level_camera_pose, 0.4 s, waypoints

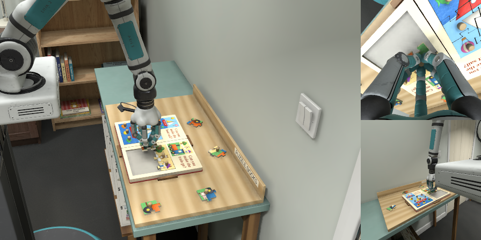R -110 830 1192, 0 100 -1, 97 0 24, 6, tips 0 -9 147, 10 -2 147, 7 10 147, -7 10 147, -10 -3 146. Base. Camera 911, 1 53 85, 100 -1 0
R473708548500600499597500524006t500500500i500500500m500500500r500500500l500500500 B500500500

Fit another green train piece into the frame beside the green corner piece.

R472712549500600500597500524010t500519487i474507480m485479482r516478481l523508483
